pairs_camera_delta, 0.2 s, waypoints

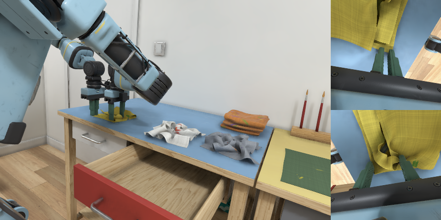R -222 28 907, -9 97 23, 49 -16 86, 56. L -340 14 950, -9 97 23, -49 16 -85, 10. Base. Camera 1058, 9 -97 -23

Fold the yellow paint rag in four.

R: position x=+1 y=-1 z=+3 rotation rx=+0.0 ry=+0.0 rz=+0.0 grip=-21 | L: position x=+0 y=+1 z=+0 grip=+1 | base forward=+0 left=+0 turn_left=+0.0
